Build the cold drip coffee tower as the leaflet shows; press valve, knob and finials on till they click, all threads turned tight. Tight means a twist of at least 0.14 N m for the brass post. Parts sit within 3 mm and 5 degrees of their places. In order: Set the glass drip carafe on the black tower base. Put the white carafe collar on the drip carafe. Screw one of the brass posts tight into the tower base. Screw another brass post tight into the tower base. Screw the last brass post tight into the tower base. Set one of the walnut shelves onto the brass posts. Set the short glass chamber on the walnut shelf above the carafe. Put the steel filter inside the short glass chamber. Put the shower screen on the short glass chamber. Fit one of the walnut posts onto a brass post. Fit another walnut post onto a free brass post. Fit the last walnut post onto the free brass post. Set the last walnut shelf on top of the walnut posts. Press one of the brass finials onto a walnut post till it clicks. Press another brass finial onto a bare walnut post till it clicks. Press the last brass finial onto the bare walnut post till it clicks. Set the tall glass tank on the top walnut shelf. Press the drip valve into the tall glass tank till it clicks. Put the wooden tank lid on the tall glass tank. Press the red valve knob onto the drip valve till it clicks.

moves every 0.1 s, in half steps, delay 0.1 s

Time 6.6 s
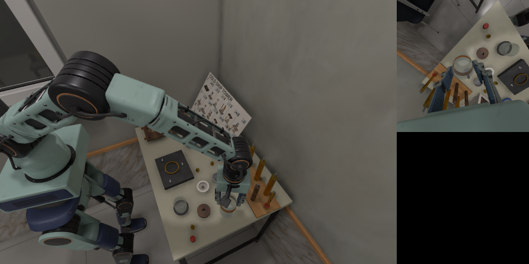C548 R522671322499600499401500511058e452547322

R489494510
R475490522
R456492542
R436500560
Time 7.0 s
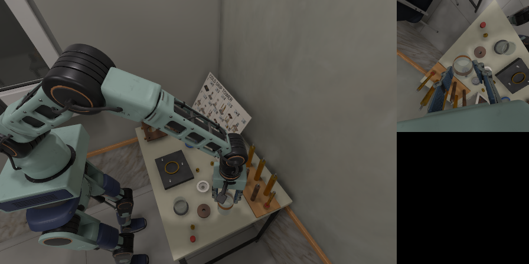C548 R517670327500600499401500511058e450543324

R420508576
R409510585
R406512589
R406514589
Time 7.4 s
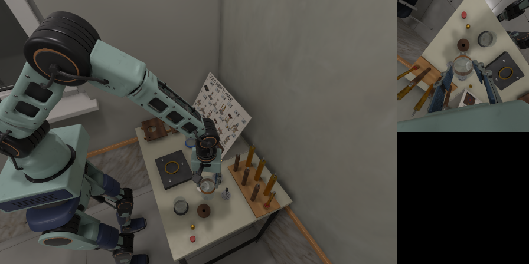C548 R498672345500600499401501511058e444533334

R406518589
R403520590
R406518589
R406520587
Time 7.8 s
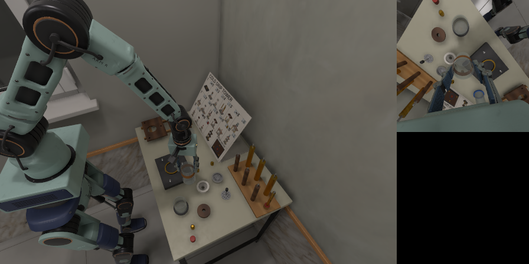C548 R480676362500600499401500511058e440529344

R415520579
R426518567
R448514548
R466512532
